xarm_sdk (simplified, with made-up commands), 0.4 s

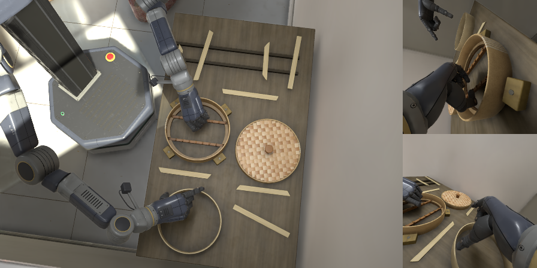R 687 -158 136, 0 51 -86, 68 64 37, 72, tips 15 -12 123, 16 105 124, 6 44 74, -10 40 67, -22 39 60. L 575 80 30, 47 19 -86, -57 81 -13, 11, tips 17 -28 106, 18 -65 108, 6 -43 74, -10 -40 66, -22 -39 59. Base. Camera 810 -209 1463, -14 17 -98, 80 60 -1
right.set_servo_cartesian([687.1, -158.0, 136.2, 156.5, -20.4, 141.8])
right.set_gripper_position(636)
right.move_thumb(15.1, -12.3, 123.0)
right.move_index(15.6, 105.5, 123.8)
right.move_middle(5.9, 43.6, 74.4)
right.move_ring(-10.2, 40.4, 66.6)
right.move_little(-21.6, 39.2, 59.8)
left.set_servo_cartesian([575.4, 79.7, 30.3, -171.4, 29.3, -140.5])
left.set_gripper_position(96)
left.move_thumb(17.5, -28.4, 106.4)
left.move_index(17.8, -65.0, 108.0)
left.move_middle(6.1, -43.5, 73.9)
left.move_ring(-9.9, -40.2, 65.9)
left.move_little(-21.7, -39.5, 59.4)
base.move(0.0, 0.0, 0.0)

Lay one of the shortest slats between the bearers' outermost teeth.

right.set_servo_cartesian([687.1, -158.1, 136.2, 156.5, -20.4, 141.8])
right.set_gripper_position(635)
right.move_thumb(14.9, -12.0, 123.1)
right.move_index(15.8, 105.6, 124.2)
right.move_middle(5.9, 43.6, 74.2)
right.move_ring(-10.2, 40.5, 66.4)
right.move_little(-20.8, 38.7, 59.5)
left.set_servo_cartesian([553.9, 92.7, 61.4, -173.2, 25.2, -126.7])
left.set_gripper_position(97)
left.move_thumb(17.4, -28.2, 106.4)
left.move_index(17.8, -65.1, 108.0)
left.move_middle(5.7, -43.7, 73.2)
left.move_ring(-9.9, -40.2, 66.5)
left.move_little(-21.6, -39.5, 59.5)
base.move(0.0, -0.3, 0.0)
